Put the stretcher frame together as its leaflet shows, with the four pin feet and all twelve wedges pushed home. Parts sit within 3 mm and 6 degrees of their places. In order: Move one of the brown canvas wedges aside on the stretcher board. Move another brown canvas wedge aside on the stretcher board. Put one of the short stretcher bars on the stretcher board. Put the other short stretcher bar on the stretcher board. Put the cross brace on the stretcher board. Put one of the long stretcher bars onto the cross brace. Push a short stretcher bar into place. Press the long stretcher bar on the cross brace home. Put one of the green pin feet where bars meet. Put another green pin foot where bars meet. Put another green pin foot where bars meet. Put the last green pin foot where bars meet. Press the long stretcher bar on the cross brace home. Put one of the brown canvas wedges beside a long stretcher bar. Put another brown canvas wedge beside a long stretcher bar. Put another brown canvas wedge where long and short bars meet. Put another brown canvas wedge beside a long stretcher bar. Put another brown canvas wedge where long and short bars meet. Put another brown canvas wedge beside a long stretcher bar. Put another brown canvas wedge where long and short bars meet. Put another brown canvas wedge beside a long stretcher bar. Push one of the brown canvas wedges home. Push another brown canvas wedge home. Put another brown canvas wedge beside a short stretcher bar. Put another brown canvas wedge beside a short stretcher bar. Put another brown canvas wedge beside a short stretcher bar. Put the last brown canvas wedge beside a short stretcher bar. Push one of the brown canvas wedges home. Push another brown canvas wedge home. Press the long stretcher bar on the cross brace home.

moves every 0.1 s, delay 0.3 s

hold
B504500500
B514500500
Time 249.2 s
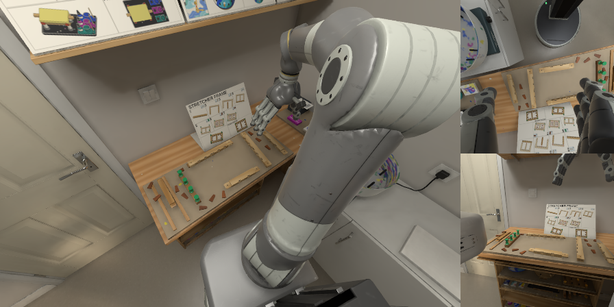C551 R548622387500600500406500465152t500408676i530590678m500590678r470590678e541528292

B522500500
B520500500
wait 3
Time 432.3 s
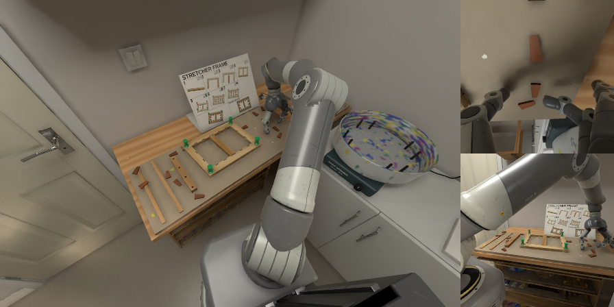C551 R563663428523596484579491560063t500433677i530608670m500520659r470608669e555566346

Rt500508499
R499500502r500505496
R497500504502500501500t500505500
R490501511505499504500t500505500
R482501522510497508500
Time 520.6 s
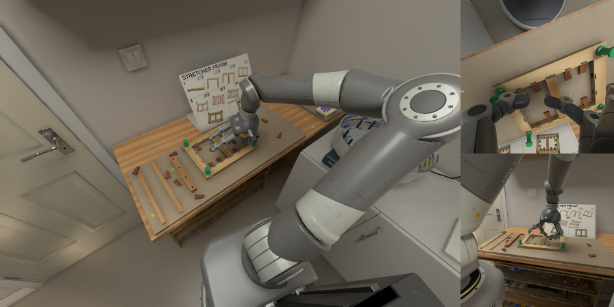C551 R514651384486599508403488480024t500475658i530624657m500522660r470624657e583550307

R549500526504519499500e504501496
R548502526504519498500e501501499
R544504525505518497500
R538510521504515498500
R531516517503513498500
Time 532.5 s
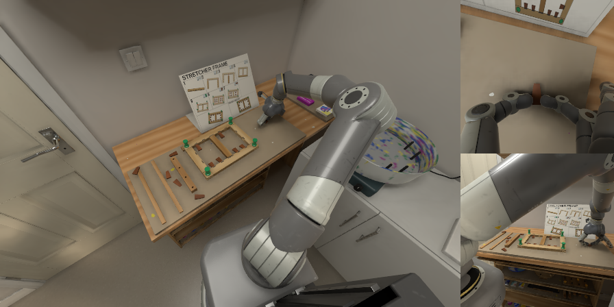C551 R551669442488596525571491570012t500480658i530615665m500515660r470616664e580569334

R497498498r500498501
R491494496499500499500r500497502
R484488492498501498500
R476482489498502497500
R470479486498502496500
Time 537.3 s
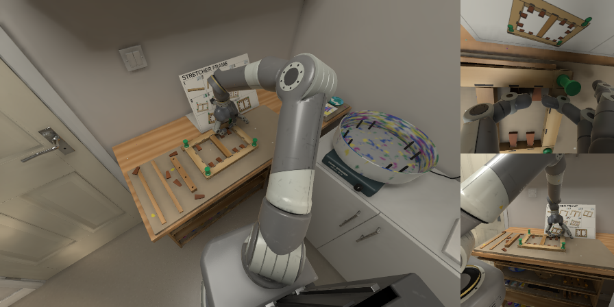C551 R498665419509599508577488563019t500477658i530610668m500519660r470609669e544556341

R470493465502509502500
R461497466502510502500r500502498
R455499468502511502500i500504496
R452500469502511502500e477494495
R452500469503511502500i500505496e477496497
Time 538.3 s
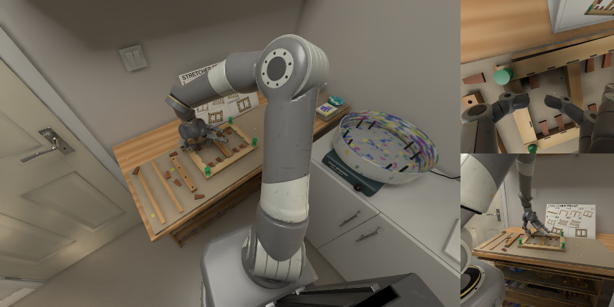C551 R462661385507599514594488532025t500475658i530624657m500523660r470622659e528543327

R451500468503511501500e467506498
R451500468503511501500r500504496e465507498
R452499470504511501500e464508498
R452500472504510501500e462511498
R454501479503509501500e463514499
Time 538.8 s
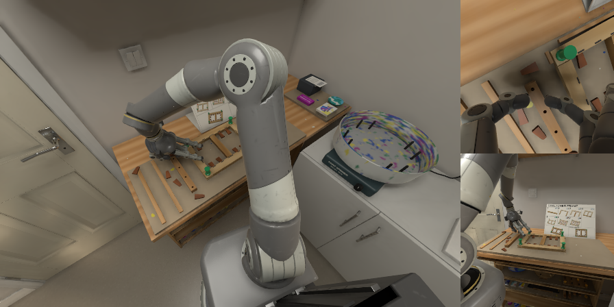C551 R433660366509598519599489507025t500475658i530625657m500523660r470622659e506544326

R457502486503508500500e464517500
R462502494503507500500
R466502500502505501500
R475502502501503501500
R484501502501502500500
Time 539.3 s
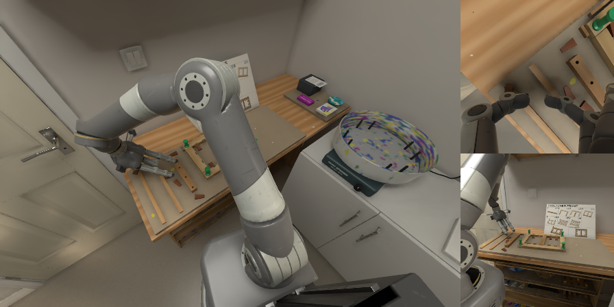C551 R408661354513596523599490488025t500475658i530625657m500523660r470622659e486553325

R491500501
R497500500501500501500
R500500501
hold
hold
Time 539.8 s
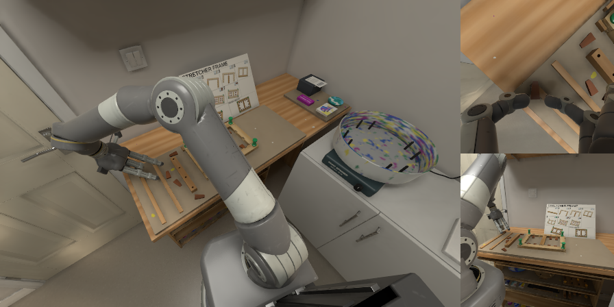C551 R398662355515596524598490483025t500475658i530625657m500523660r470622659e479558325

hold
hold
R501503500
R501507500500499500500
R501511501
R500512501500499500500
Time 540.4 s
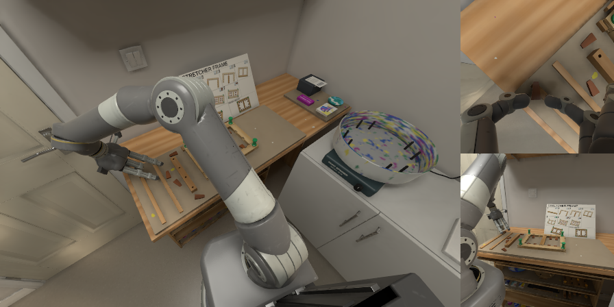C551 R398662355514596525598491483025t500475658i530625657m500523660r470622659e479558325

R500509500
R500505499500499500500
hold
hold
Rt500504500m500495500r500503498
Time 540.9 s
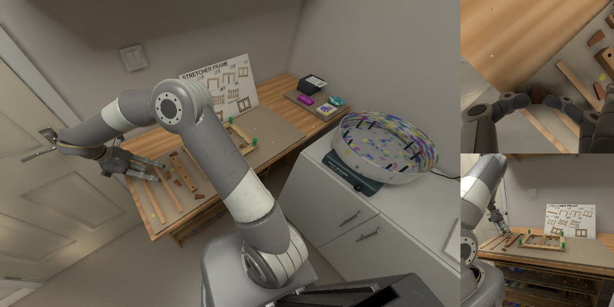C551 R398667355513596525598490484025t500475658i530625657m500523660r470622659e478560326

Rt500505500
Rt500505500m500495500
Rt500504500m500495500
Rt500503500m500495500
Rt500503500m500495500
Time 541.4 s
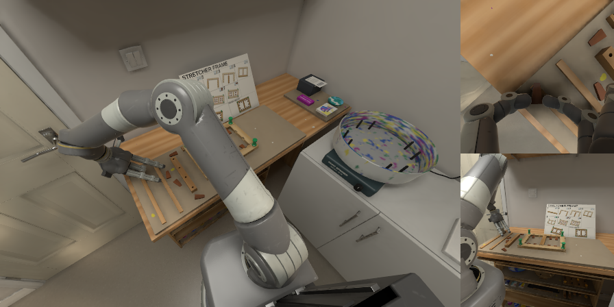C551 R398667355513596525598490485016t500479658i530625657m500518660r470624657e478560326

Rt500500499m500498499
Rt500501498i500495504m500496497r500495504
Ri500493506r500493506
Rt500503498i500492506m500495498r500492506
Ri500492506r500493506
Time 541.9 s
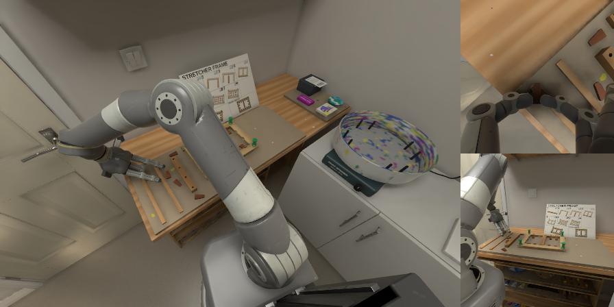C551 R398667355513596525598490485012t500480659i530624657m500515661r470624657e478560326

Ri500492506r500493505
Ri500493505m500496498r500493505
hold
R502498499i500497502r500496502
R504496496
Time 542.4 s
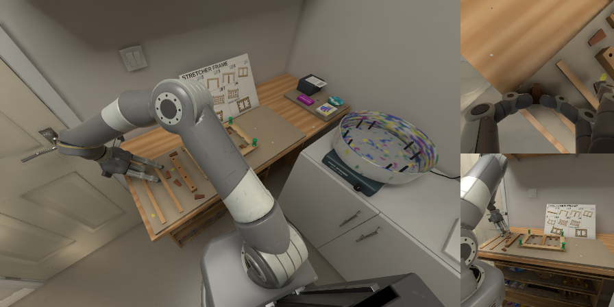C551 R398667355513596525598490485012t500479658i530611667m500515661r470612667e478560326

R510491489e511491498
R517486486499499500500e518484495
R526486492498496500500e525479495
R534489501497492500500e532479498
R541494512496489499500e538481502
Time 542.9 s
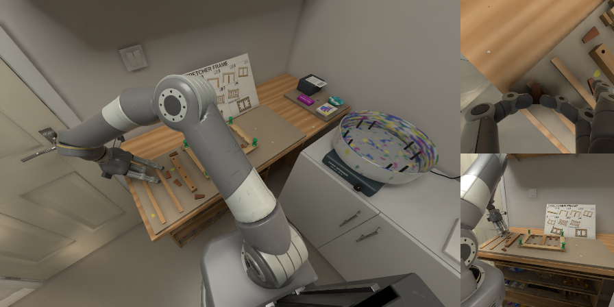C551 R401665352513596525598491485012t500480658i530608669m500515661r470608669e480557325

R546497521495487499500e540484504
R547499525495487499500e541487504
R547500525495486499500e539490503
R547500525495486499500e537492502
R547500525495486498500e535494501
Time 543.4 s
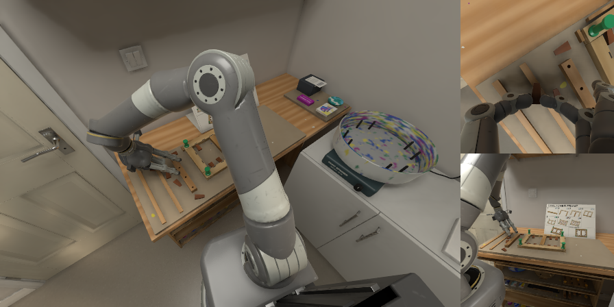C551 R424661358509597521599490507012t500480658i530608669m500515661r470608669e503545325

R547500525495486498500e533496501
R547500525495486498500e531497502
R547500526495486497500e529498502
R546500525495487497500e526501502
R542501526496487497500e524503504
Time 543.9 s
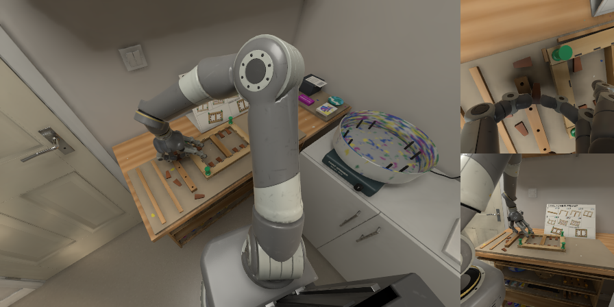C551 R448661371506599515594489532012t500480658i530608669m500515661r470608669e519542325

R537501528497488497500e519506508
R526503531497490497500
R516506531498491497500
R507506525499494498500
R503503517499497499500
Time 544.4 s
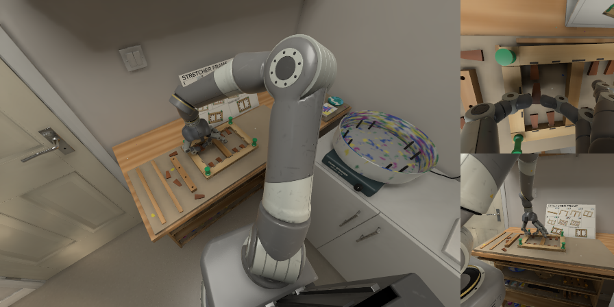C551 R470661386508599509583488555012t500480658i530608669m500515661r470608669e533543327

R502501510
R501501504501499500500
hold
hold
hold
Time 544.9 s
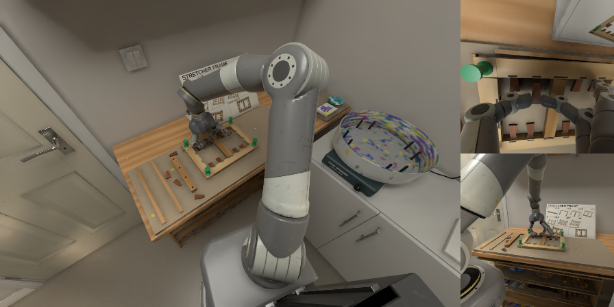C551 R474663396509599507577488562012t500480658i530608669m500515661r470608669e534549334

R499502501
R498504501500499500500
R497505503
R496505504500499500500
R496503504
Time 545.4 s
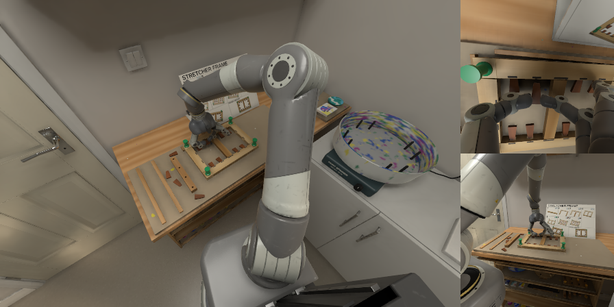C551 R473664396509599508577488563012t500480658i530608669m500515661r470608669e534549335

R496502505
R497501504
R498501503
hold
R499500501
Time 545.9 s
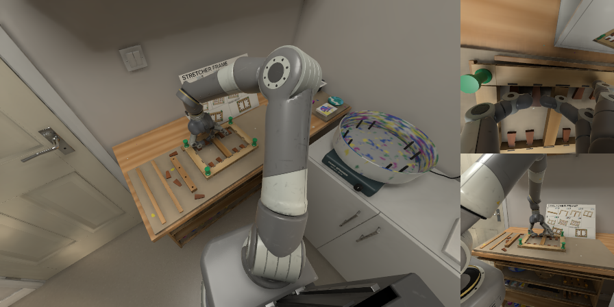C551 R471666398509599508576488564011t500480658i530608669m500514660r470608669e532551337

hold
R500500500
hold
R500500501
R498501502
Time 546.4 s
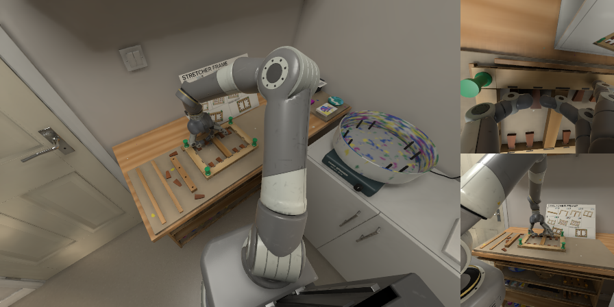C551 R471666399509599508576488564010t500480658i530608669m500514660r470608669e532551338

R498501502
R498501502
hold
hold
hold
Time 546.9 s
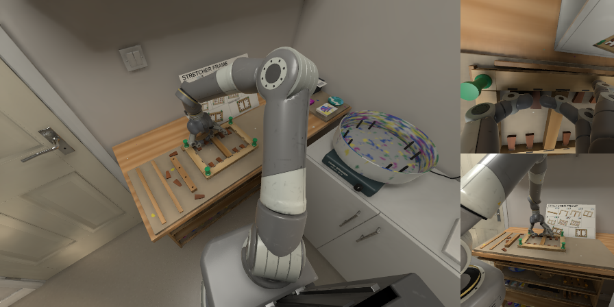C551 R470666400509599508576488564010t500480658i530608669m500514660r470608669e532552338

R500499500t500501500m500498499
Rt500501500m500499500
R500498500t500498500m500502500
R500498500t500497500m500503500
R501496499t500494500i500502499m500507500r500502499
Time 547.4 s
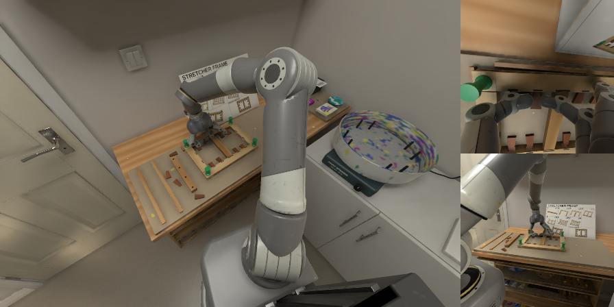C551 R470666400509599508576488564010t500480658i530608669m500514660r470608669e531552339

R501491498t500496500i500509494m500507500r500509494e504498498
R501481496499500501500i500512491r500512492
R501474494498500502500i500511491r500511492
R501476494498500502500i500508494r500508494
R500484495i500505496r500505496
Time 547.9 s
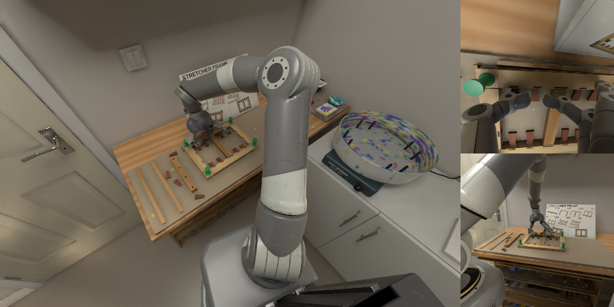C551 R470662399509599507576489564022t500476658i530616664m500521660r470616664e533550336

R500492498
R500497500499500500500i500501499r500501499
hold
hold
Rt500498503i500503497m500503502
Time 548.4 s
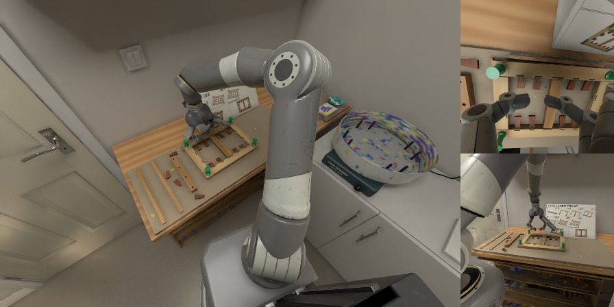C551 R470654397507600506576491564024t500475658i530624657m500522660r470624658e534547333

Rt500483514m500517513
Rt500462521m500542520
Rt500447516m500554515
Rt500450505m500547504
Rt500471498m500528497
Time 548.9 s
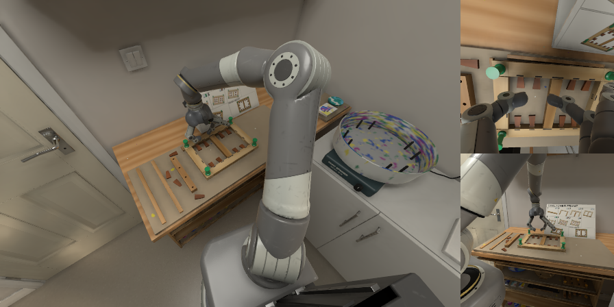C551 R470654397507600505576491564060t500459672i530622659m500542675r470624657e534547333

Rt500484496
hold
hold
Rt500506499i500502498m500492500
Rt500511500m500488500
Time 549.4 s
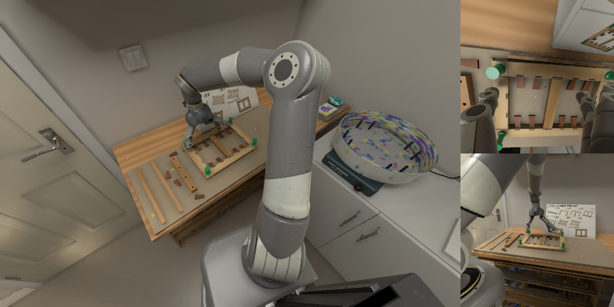C551 R470654397507600505576491564152t500410677i530622659m500590678r470624657e534547333

Rt500511499m500489499
Rt500509499i500503497m500490499
Rt500507500m500489500
Rt500506500m500488500
Rt500506500m500487500
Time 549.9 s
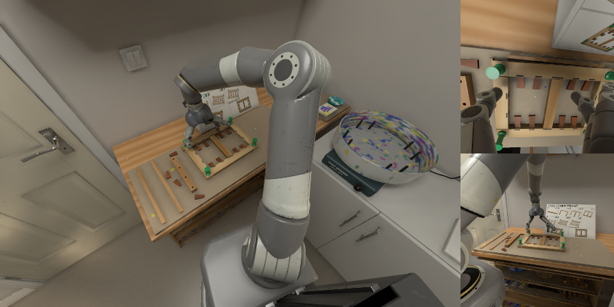C551 R470654397507600505576491564131t500421676i530621660m500575678r470624657e534547333

Rt500507499m500488500
Rt500508499m500488500
Rt500508500m500488500
Rt500509500m500488500
Rt500509500m500488500
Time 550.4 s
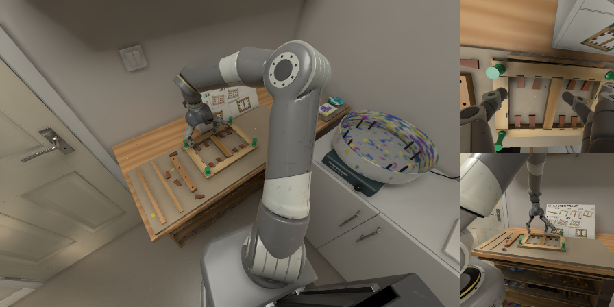C551 R470654397507600505576491564105t500430676i530621661m500558678r470624657e534547333

Rt500510500m500488500
Rt500510500m500488500
Rt500510500m500488500
Rt500511500m500488500
Rt500512500m500488500
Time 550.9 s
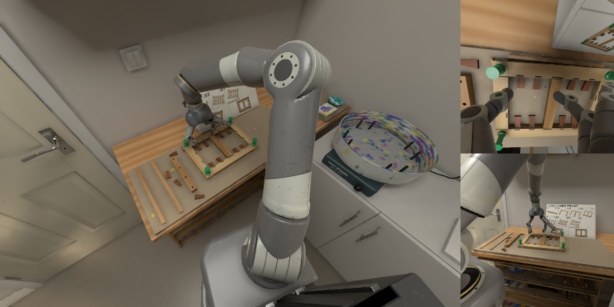C551 R470654397507600505576491564074t500442676i530621661m500540678r470624657e534547333

Rt500512500m500488500
Rt500512500m500489500
Rt500512500m500495500
Rt500512500m500496500
Rt500513500
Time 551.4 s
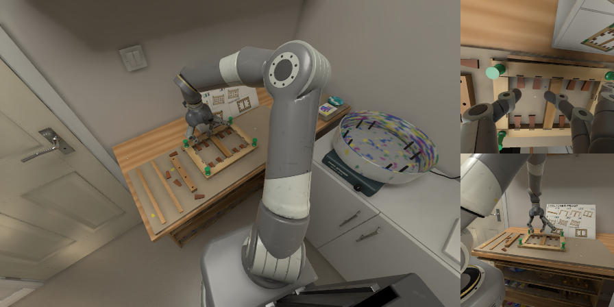C551 R470654397507600505576491564040t500458676i530621661m500522678r470624657e534547333

Rt500513500m500499500
Rt500501499m500498499
Rt500502499i500501499m500495498r500496504
Rt500501500i500504496m500499500r500501500
Rt500505499i500502498m500496499r500498502
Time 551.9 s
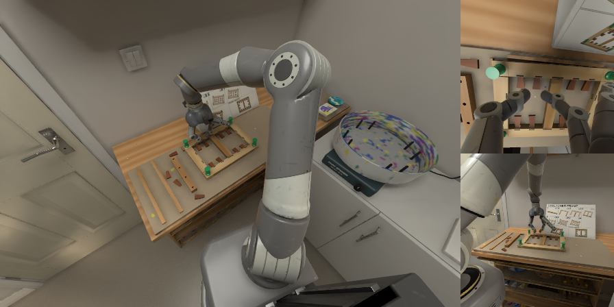C551 R470654397507600505576491564017t500476676i530621661m500517678r470624657e534547333

Ri500500499r500497503
Ri500498501r500495505
Rt500501501i500507494m500504501r500503497
R500500499t500500501i500509493m500502501r500504496
R500500499500500501500t500501500i500505495m500499500r500501499
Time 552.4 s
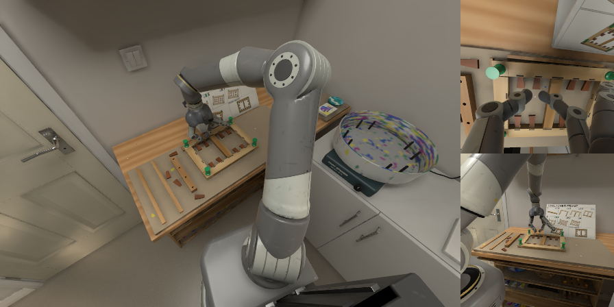C551 R470654397507600505576491564009t500479675i530615665m500511677r470620661e534547333

R500501499t500502500i500504496m500503501r500504496
R501502499
R500502498499500500500r500505496
Rr500503497
R500501499500500501500r500505496
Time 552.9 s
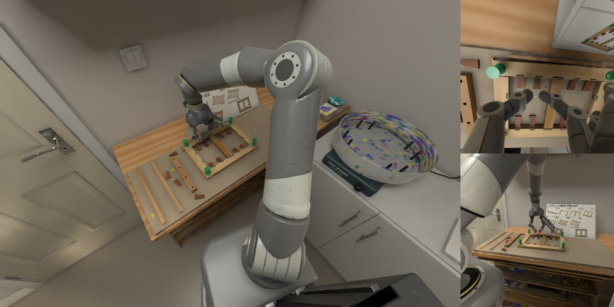C551 R470654397506600505577492564011t500480675i530623658m500514678r470620661e535547333

R501502499500500501500r500502498
R501502498
hold
R500501498499500501500
R500501498
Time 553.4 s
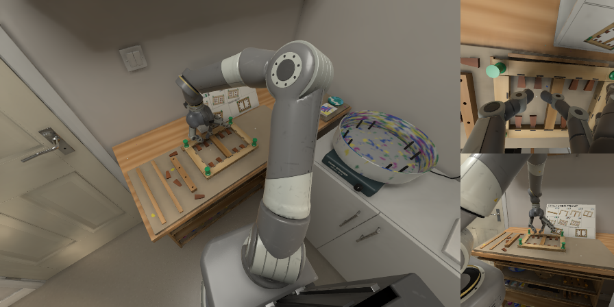C551 R471655396505600504577493564012t500481675i530625657m500516678r470624657e535547333

R500502499
R500502499
R501502498
hold
R500501499499500501500
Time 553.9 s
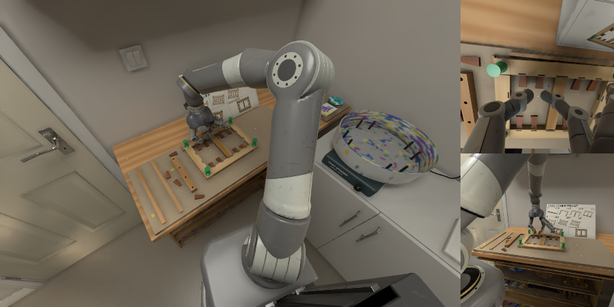C551 R471656395504600503577494564012t500481675i530625657m500516678r470624657e536547333

R500502499
R501502499
R500501498
R500501498500500501500
R500502498
